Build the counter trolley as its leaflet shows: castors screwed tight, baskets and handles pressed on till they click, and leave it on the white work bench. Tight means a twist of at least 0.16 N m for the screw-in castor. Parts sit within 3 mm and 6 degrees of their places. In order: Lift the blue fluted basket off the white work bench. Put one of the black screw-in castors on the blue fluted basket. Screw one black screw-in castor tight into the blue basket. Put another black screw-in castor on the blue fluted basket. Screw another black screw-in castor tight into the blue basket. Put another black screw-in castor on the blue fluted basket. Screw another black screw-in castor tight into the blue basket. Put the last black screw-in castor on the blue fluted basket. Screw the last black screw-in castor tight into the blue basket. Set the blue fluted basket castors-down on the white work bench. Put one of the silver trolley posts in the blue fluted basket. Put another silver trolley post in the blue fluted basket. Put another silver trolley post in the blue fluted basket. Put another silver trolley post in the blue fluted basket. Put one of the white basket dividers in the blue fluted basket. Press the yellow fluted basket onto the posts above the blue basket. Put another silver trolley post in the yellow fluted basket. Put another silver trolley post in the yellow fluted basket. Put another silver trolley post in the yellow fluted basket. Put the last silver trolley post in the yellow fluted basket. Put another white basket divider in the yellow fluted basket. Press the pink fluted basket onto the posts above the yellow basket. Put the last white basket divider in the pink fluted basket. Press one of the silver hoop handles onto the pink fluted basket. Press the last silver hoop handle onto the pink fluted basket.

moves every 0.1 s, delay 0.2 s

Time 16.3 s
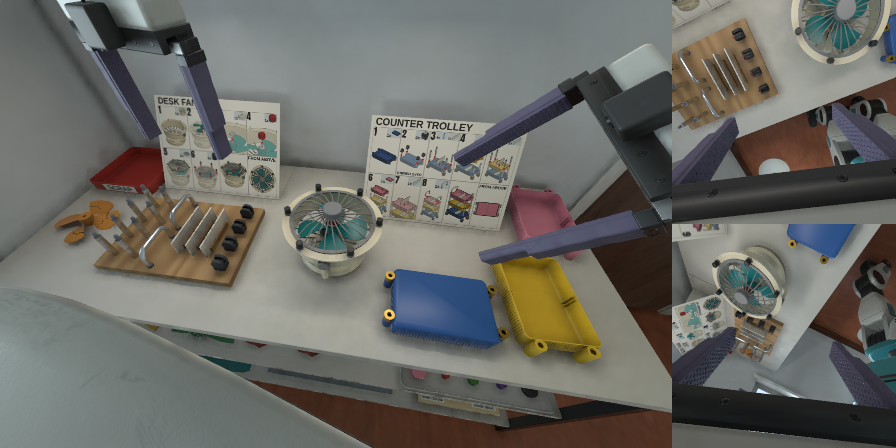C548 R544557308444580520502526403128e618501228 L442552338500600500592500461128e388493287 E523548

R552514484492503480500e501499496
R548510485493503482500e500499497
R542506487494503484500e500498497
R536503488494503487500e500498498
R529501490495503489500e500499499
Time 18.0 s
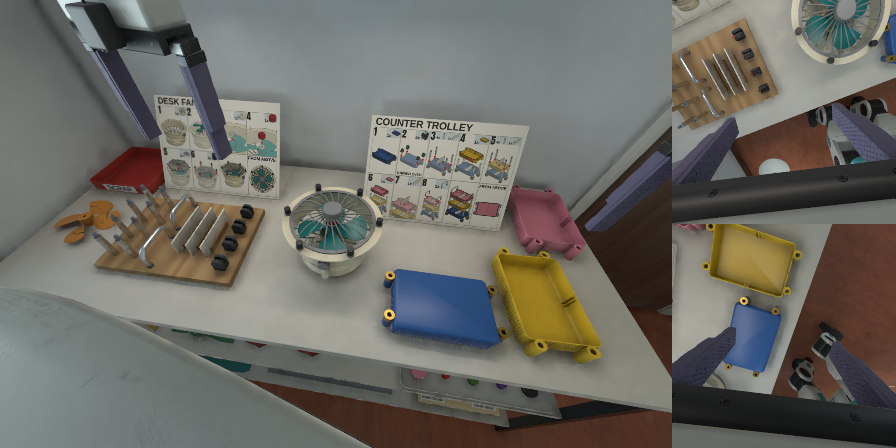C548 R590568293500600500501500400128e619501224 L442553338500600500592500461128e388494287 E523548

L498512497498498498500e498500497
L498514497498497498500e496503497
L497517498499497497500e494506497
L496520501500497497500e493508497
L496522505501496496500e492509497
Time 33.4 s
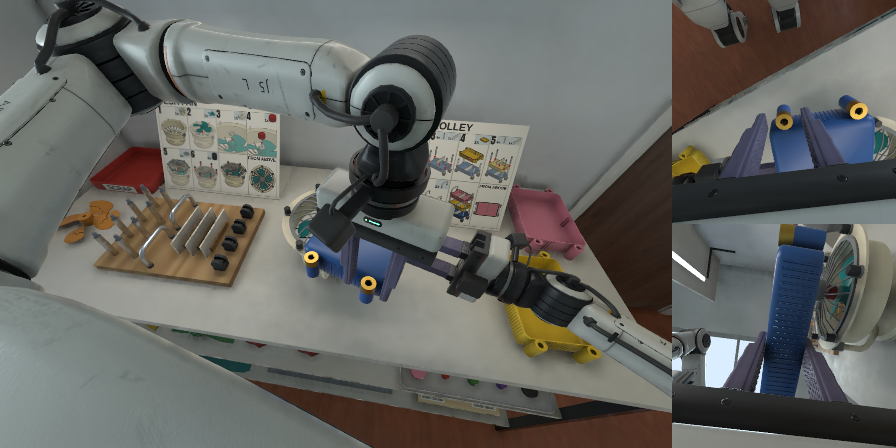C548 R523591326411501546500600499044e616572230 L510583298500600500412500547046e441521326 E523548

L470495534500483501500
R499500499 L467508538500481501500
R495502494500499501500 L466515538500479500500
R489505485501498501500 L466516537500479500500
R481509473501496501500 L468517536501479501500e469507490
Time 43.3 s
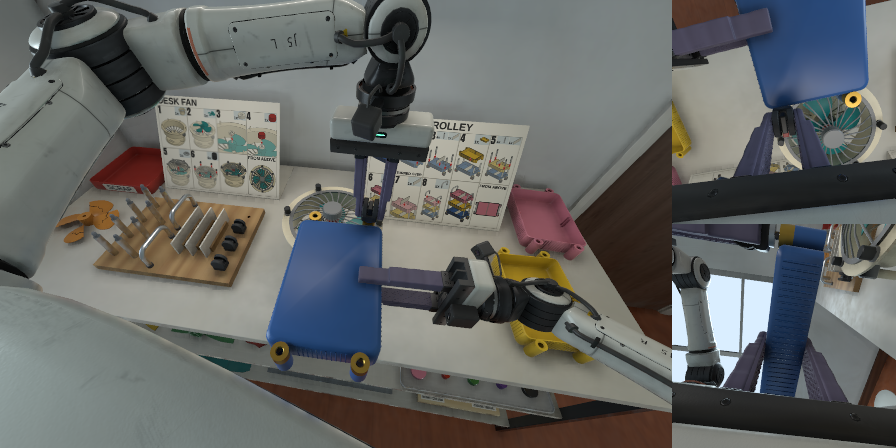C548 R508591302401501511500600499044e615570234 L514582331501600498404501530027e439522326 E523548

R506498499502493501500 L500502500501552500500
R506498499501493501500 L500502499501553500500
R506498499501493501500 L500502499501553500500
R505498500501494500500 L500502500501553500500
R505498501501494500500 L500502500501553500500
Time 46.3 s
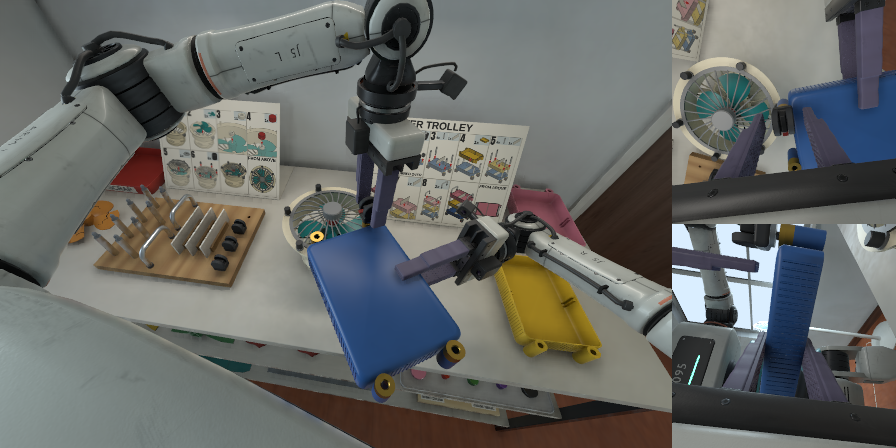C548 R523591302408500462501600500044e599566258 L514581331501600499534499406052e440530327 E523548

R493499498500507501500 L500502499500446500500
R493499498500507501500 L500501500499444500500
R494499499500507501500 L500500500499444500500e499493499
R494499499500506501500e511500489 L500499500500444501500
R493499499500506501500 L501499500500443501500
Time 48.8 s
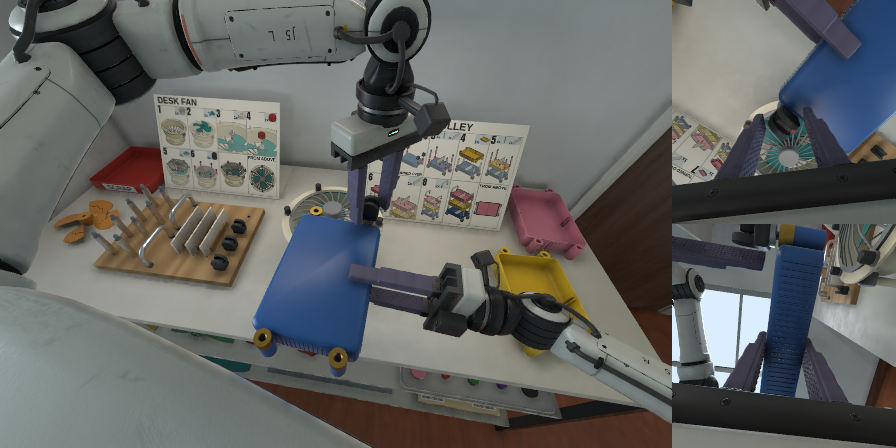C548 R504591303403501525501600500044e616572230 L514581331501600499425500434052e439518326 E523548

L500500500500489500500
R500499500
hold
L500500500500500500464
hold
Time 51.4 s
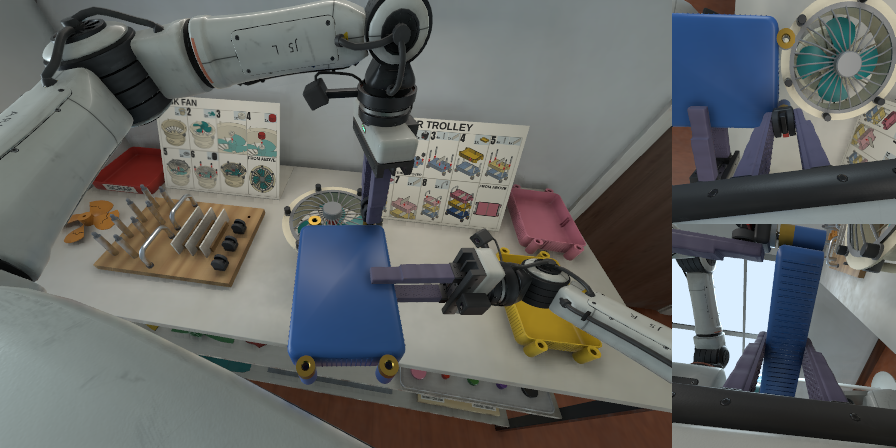C548 R512591301400500497500600500044e613569240 L514582331501600499492501600027e439525327 E523548

R507499501499493500500 L500500499500556500500
R506499501499493500500 L500500499500557500500
R506499501499493500500 L500500499500557500500
R506499502499493500500 L500500499500556500500
R506499502500493500500 L500500499500556499500
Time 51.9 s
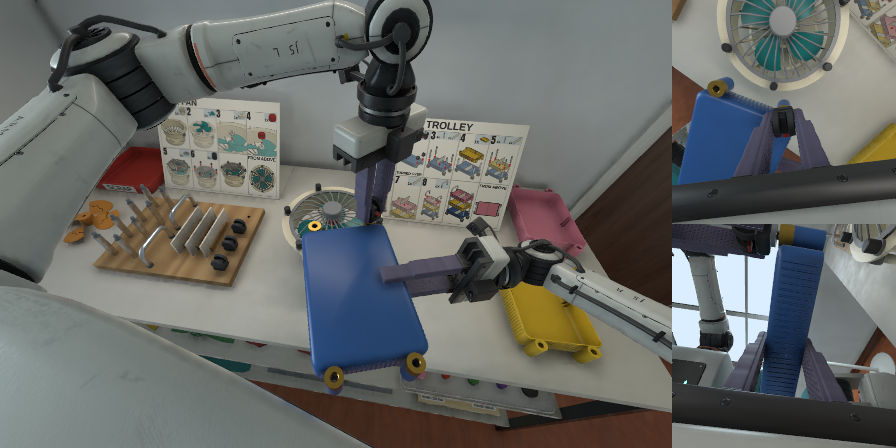C548 R516591301401500483500600500044e610567246 L514582331501600499584500554027e440527327 E523548

R507499502500494500500 L500500499500556499500
R507499502499494501500 L500500499500556500500
R506500503499493501500 L500500500500556500500e501499500
R506500503500494501500 L500500500500556500500
R506499502500495500500 L500500500500553499500
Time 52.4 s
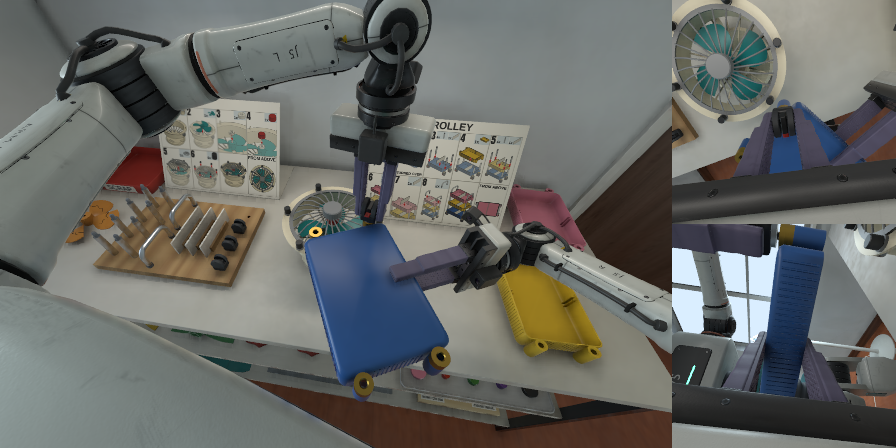C548 R520591301405500470500600500044e604566254 L514582331501600499588499452027e440529327 E523548

R504499501499496500500 L500500499499533499500
R501499501 L500500500499511500500
hold
hold
hold
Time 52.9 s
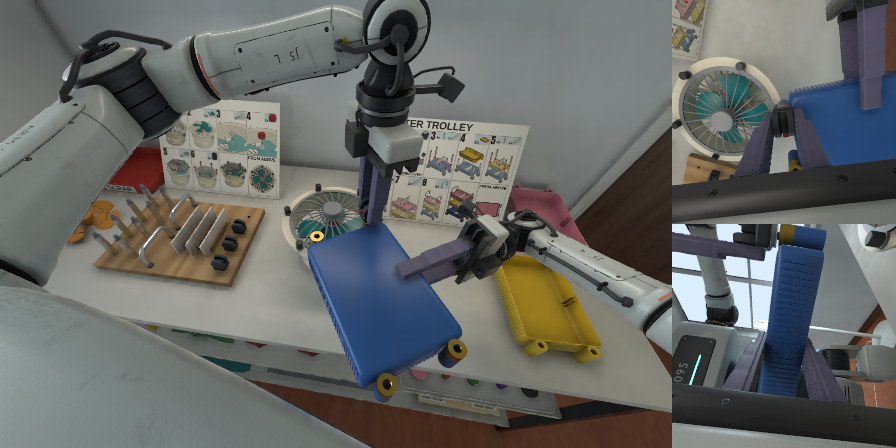C548 R523591302408500461501600499044e598565259 L514582331501600499534499406027e440530327 E523548

hold
L500500499500500500525
hold
hold
hold
hold
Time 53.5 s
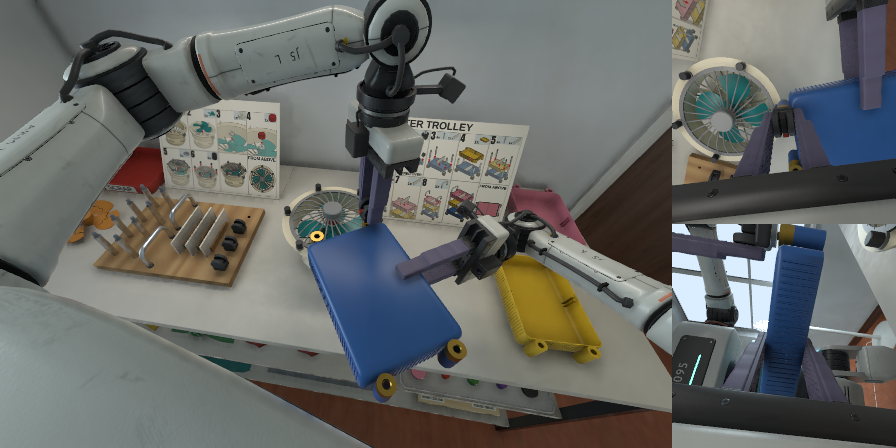C548 R523591302408500461500600500044e598565259 L514582331501600499534499406027e440529327 E523548

hold
R498499499500502501500 L500500500500487500500
R495499499500505501500 L500500500500464500500
R494499498500506501500 L500499500500449500500
R494499498500507501500 L500499500500445500500
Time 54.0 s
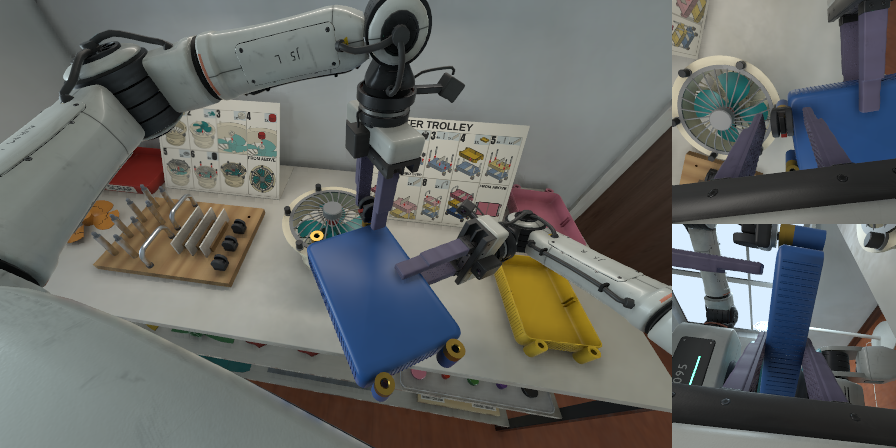C548 R522591302407500463501600499044e599565258 L514582331501600499541499409052e440529327 E523548

R493499499500507501500 L500500500499444501500
R493499499500507501500 L500500499499444501500
R493499498500506501500 L500500499500444500500e498493499
R494499498500506501500 L500500500500444500500
R493499499500507501500 L500500500500444500500
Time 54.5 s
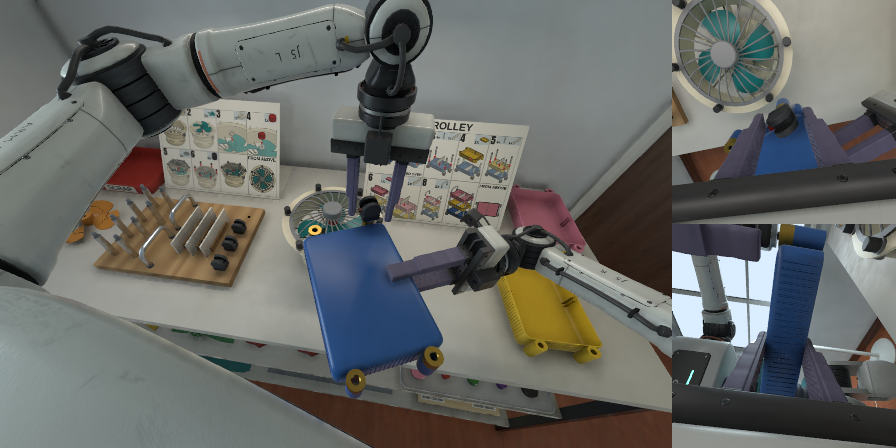C548 R518591302403500476501600499044e606566251 L514582331500600499599499488052e440528327 E523548

R493499500500507501500 L501500500499444500500
R493499499500506500500 L501500500499444500500
R493499500500506500500 L500500501500444501500
R493499500500507501500 L500500500500444501500
R493499500501507501500 L500500500500444500500
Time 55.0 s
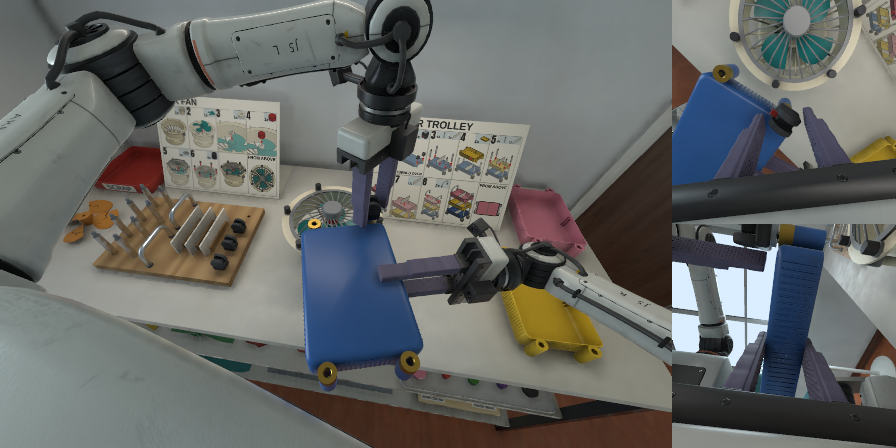C548 R515590301401501489501600499044e611567244 L514581331501600499558500582052e440525327 E523548

R493499500501506501500 L500499500500444500500
R493499500500506501500 L500499500500444500500
R493499500500507501500 L500500500500444501500e499492499
R493499501500507501500 L500501500499444501500
R493499501500506501500 L500500500500444500500
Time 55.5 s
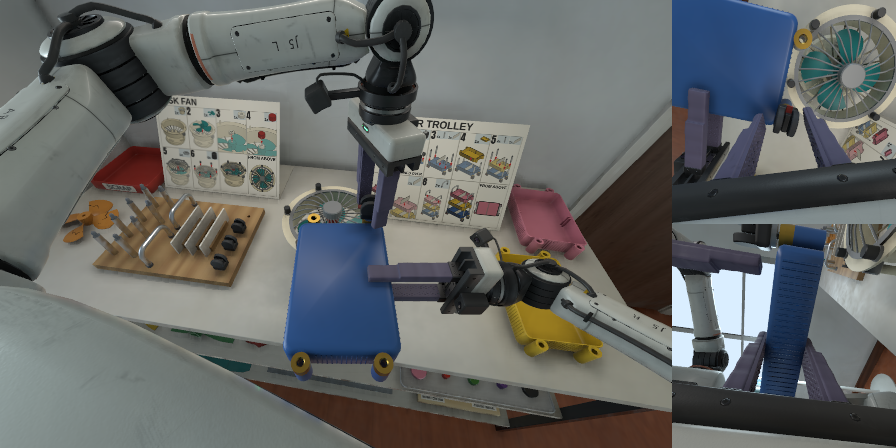C548 R511590302400501502501600500044e614568238 L514581331501600499455501590052e439524327 E523548

R494500501500506501500 L499500500500444500500
R493499501501507501500 L500499500500444500500
R493499501501507500500 L500500500500444501500
R493499502500506500500 L500500500499444501500
R493499502500506501500 L500500500500444500500
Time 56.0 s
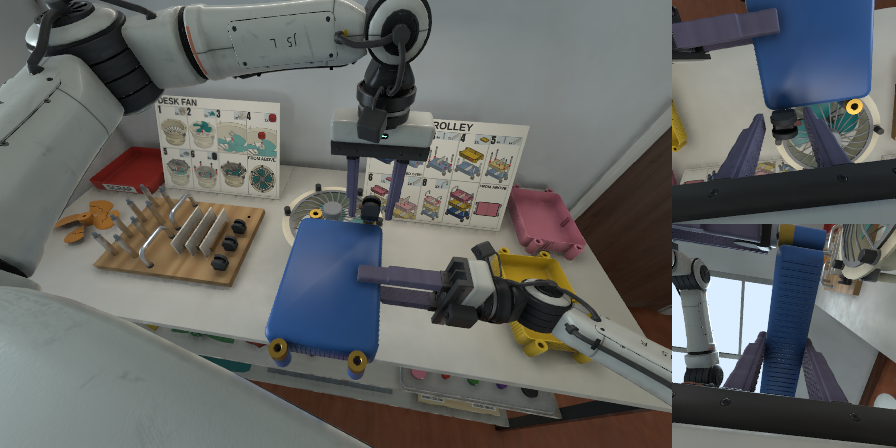C548 R507591302401500516500600500044e616571233 L514582331501600499400501504052e439521326 E523548

R493499502500506501500 L499500500500444501500e499491498
R494499502500507501500 L499500500499444501500
R495499501501505501500 L500499500500456500500
L500500500500479500500
hold
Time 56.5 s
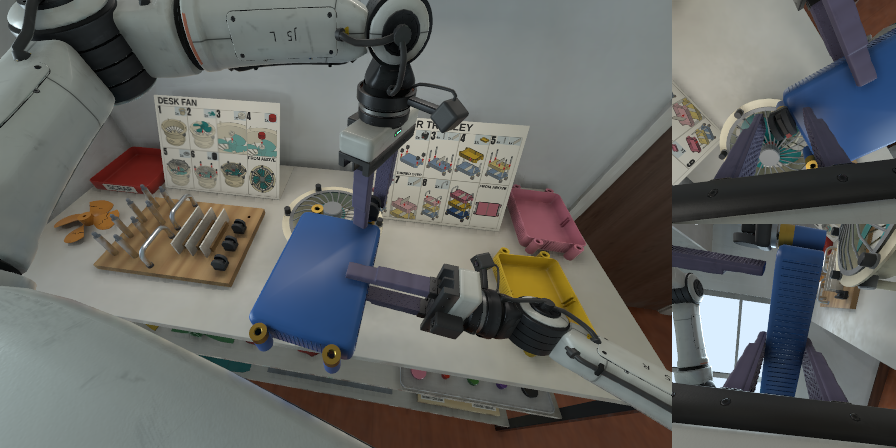C548 R503591304404501529501600499044e616573229 L514582331501600499449499414052e439518326 E523548

hold
L500500499
R500499500 L500500499500500500464
hold
hold
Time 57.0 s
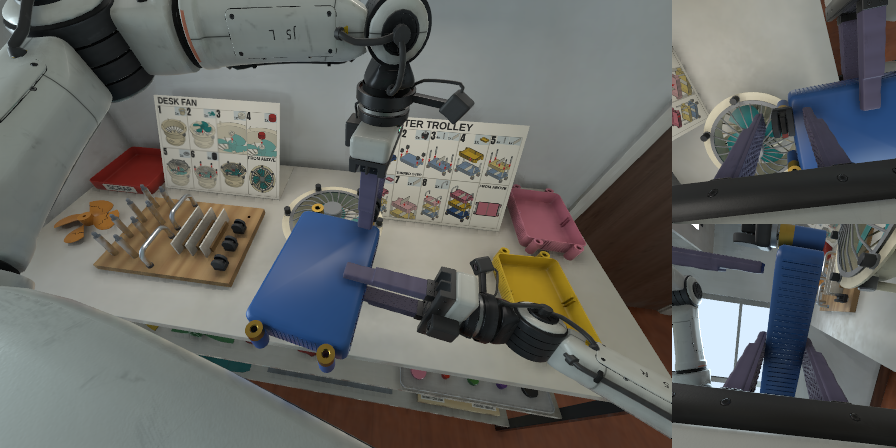C548 R502591304405501530501600500044e616574229 L514582331501600499466499406052e439517325 E523548

hold
hold
hold
hold
hold
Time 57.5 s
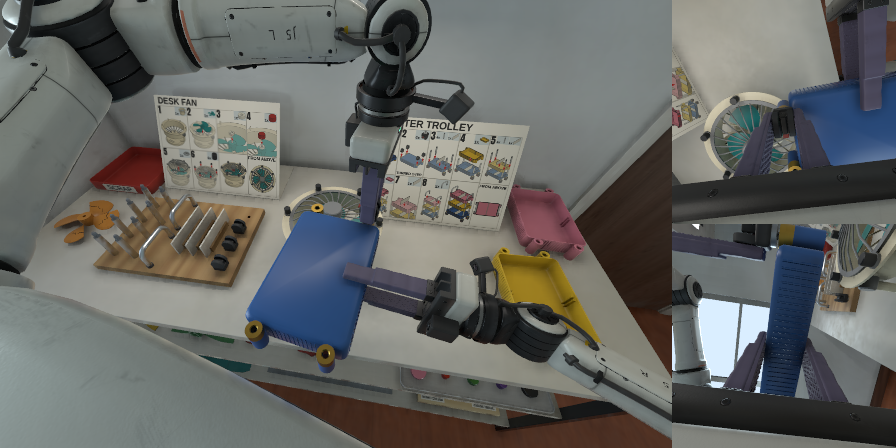C548 R502591303405501530501600500044e616574229 L514582331501600499466499406027e439517325 E523548

R502499500500499501500 L500500499500513500500
R504499499500496501500 L500500499500536500500
R507499499500494500500 L500500500500551500500
R507499498500493500500 L500500500500556500500
R507500498500493501500 L500500500500557500500
R506500498500494501500e499494509 L500500500500556500500
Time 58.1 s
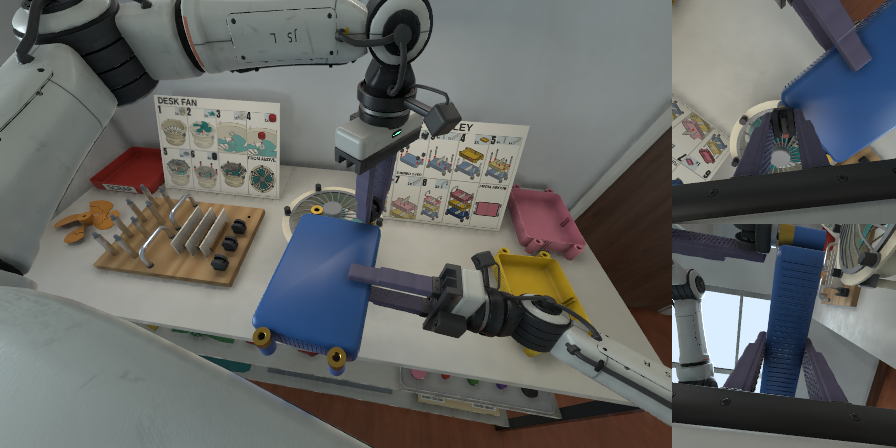C548 R505591303403501523501600500044e616572230 L514582331501600499421500439027e439519326 E523548

R506499498500494501500e499494509 L500500499500556499500
R507499498500493500500 L500500499499556499500
R507499499500493500500 L501500500499556499500
R507499499500493501500 L501500500500556500500
R506500499500493501500 L500500499500556500500
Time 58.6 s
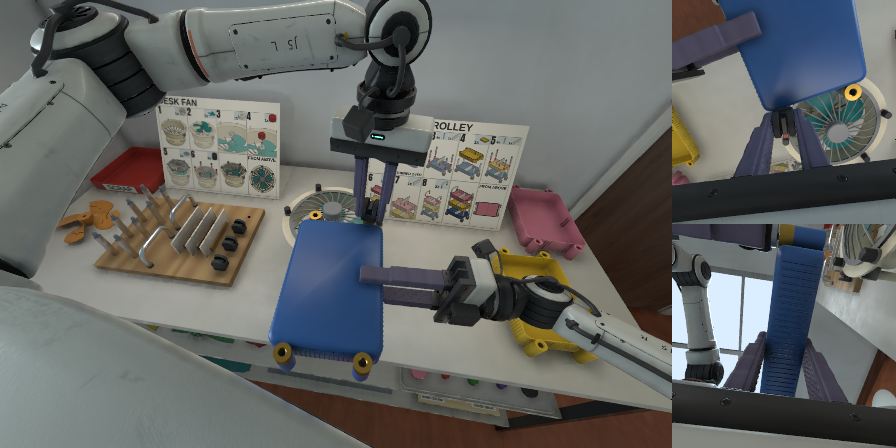C548 R508591302401501510501600500044e616569235 L514582331501600499409501541027e439522327 E523548

R506499499500493501500 L500500499499556500500
R506499499500493500500 L501500499499556499500e500501500
R507499500500493500500 L501500498499557499500
R506499500500493500500 L500499498500557500500
R506500500500493501500 L500500498500556500500
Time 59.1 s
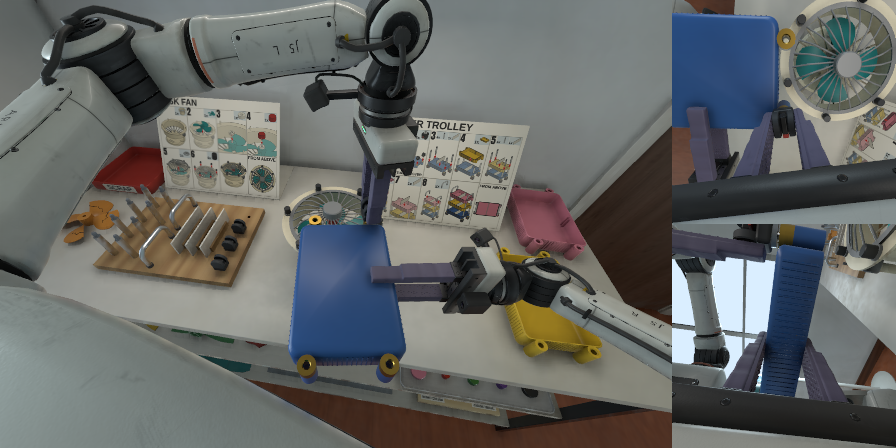C548 R513591301400500497500600500044e614568239 L514582331501600500492500600027e439524327 E523548

R506500501500493500500 L500500498499556500500
R506499501499493500500 L500500499499556500500
R507499501499493500500 L500500498499556500500
R506500502500493500500 L500500498499556500500
R506500503500494500500 L500500499499557500500
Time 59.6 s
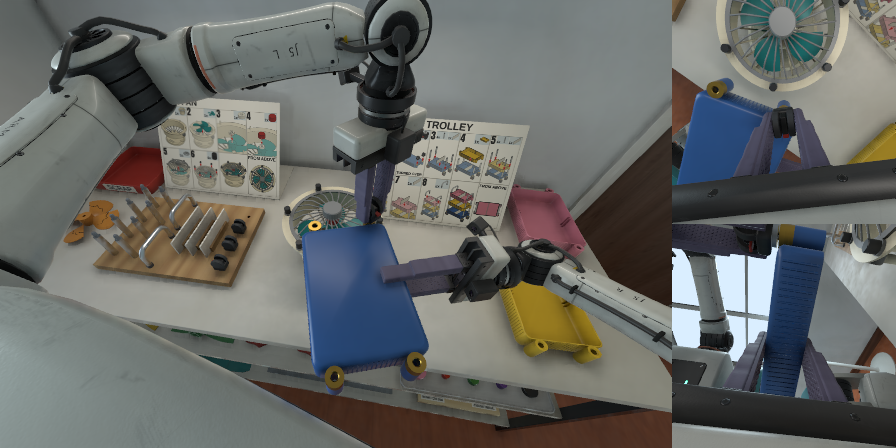C548 R516591301401500483500600500044e610567246 L514582331501600500584499554027e439527327 E523548

R506500503499494500500 L500500499499557500500
R507499502499494500500 L500500498499556500500
R507500502500494500500 L500500498500556500500e500500500
R507500503500494500500 L500500499500556500500
R506499504499494500500 L499500500500556500500
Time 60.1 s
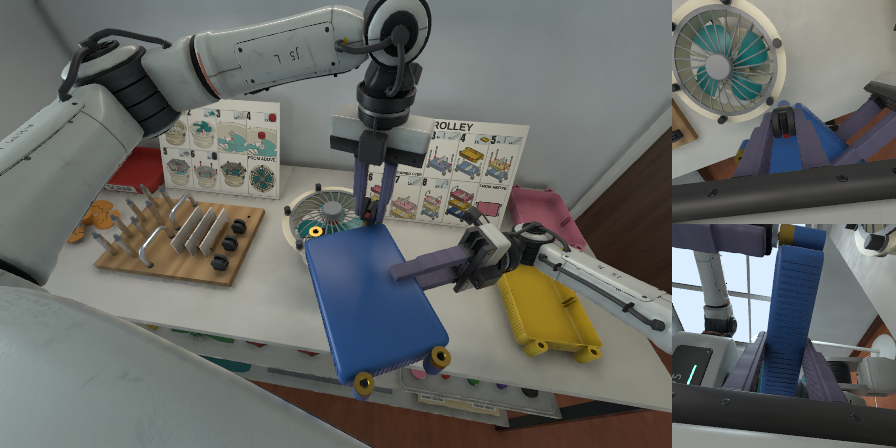C548 R520591301405500470500600500044e604566253 L514582331501600499588499452027e440529327 E523548

R505499503499495500500 L499500500499543500500
L499500499499521500500
hold
hold
hold
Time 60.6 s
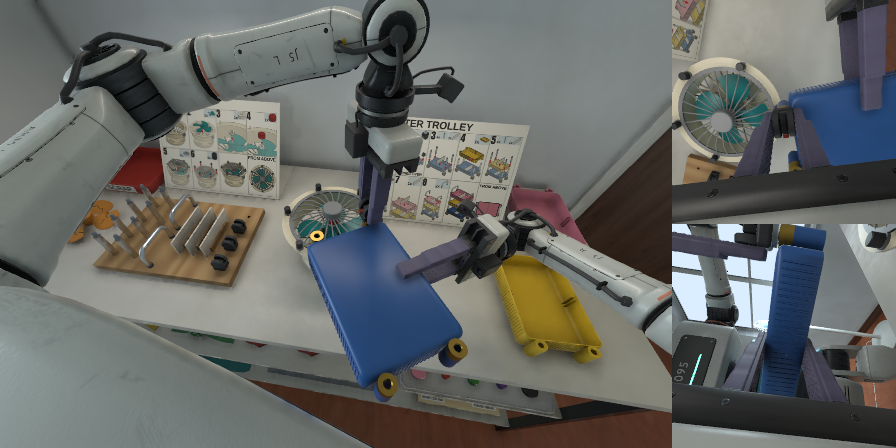C548 R523591302408500461500600500044e598565259 L514582331501600499534499406027e440530327 E523548

L500500499500500501525
hold
hold
L500500500
hold
hold
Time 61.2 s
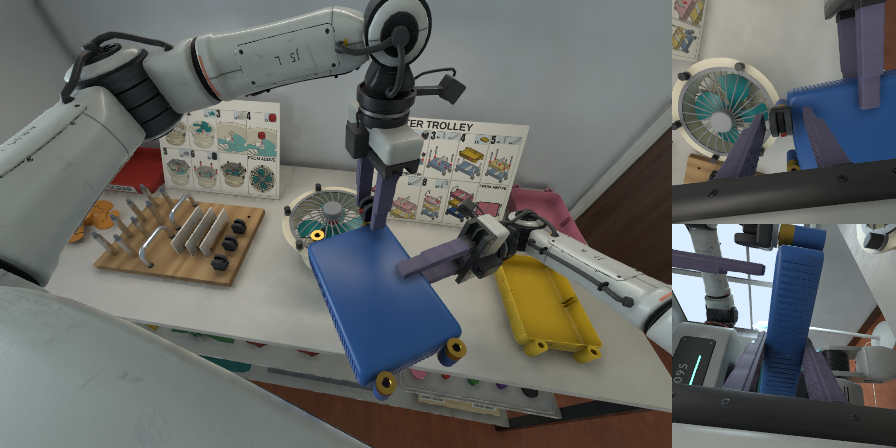C548 R523591303408501462501600500044e598565259 L514582331501600499534499406052e440530327 E523548

R498499499500502501500 L500500500500487500500
R495499498500505501500 L500500500500464500500
R494499498500506501500 L500499499500449500500
R494499498500506501500 L500499499500444500500
R493499499500507501500 L500500500499444500500e500496500
